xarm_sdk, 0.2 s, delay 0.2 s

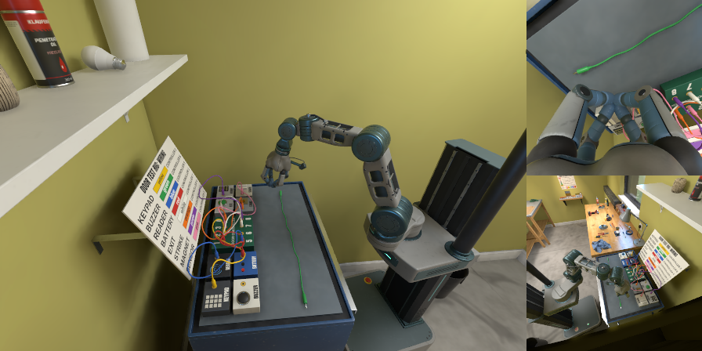R 543 -247 1075, 21 -8 -97, 97 17 20, 4, tips 0 -13 154, 10 0 153, 0 11 153, -10 0 153. Base. Camera 771 561 1676, -19 -81 -55, -97 23 -1
arm.set_servo_cartesian([543.5, -247.3, 1074.5, 168.5, 6.6, 98.6])
arm.set_gripper_position(24)
arm.move_thumb(0.0, -12.6, 153.5)
arm.move_index(9.9, 0.0, 153.1)
arm.move_middle(0.0, 10.9, 153.2)
arm.move_ring(-10.0, 0.0, 153.0)
base.move(0.0, 0.0, 0.0)

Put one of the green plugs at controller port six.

arm.set_servo_cartesian([518.8, -298.1, 1037.2, 179.2, 0.8, 118.9])
arm.set_gripper_position(102)
arm.move_thumb(0.0, -19.1, 157.1)
arm.move_index(19.4, 0.0, 157.0)
arm.move_middle(0.0, 19.4, 156.9)
arm.move_ring(-19.5, 0.0, 157.1)
